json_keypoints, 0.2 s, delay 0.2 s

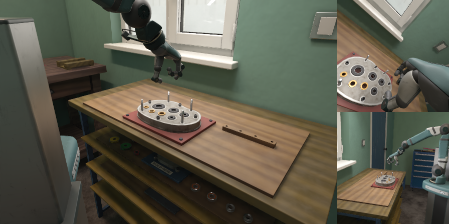R 243 -388 184, 0 0 -100, 39 -92 0, 32, tips 16 15 109, 16 79 109, 6 43 74. Base. Camera -421 -224 385, 88 -22 -41, -24 -97 1
{"arm": {"points": [242.6, -387.1, 304.0, 233.0, -363.7, 183.9, 253.2, -411.3, 184.1], "thumb": [16.0, 14.6, 108.5], "index": [15.6, 79.2, 108.8], "middle": [5.7, 43.3, 74.4]}, "base": [0.0, 0.0, 0.000]}

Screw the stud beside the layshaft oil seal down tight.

{"arm": {"points": [242.6, -385.3, 304.0, 232.6, -361.5, 184.1, 252.8, -408.8, 184.0], "thumb": [16.0, 14.4, 108.6], "index": [15.3, 79.3, 108.8], "middle": [5.7, 43.3, 74.5]}}
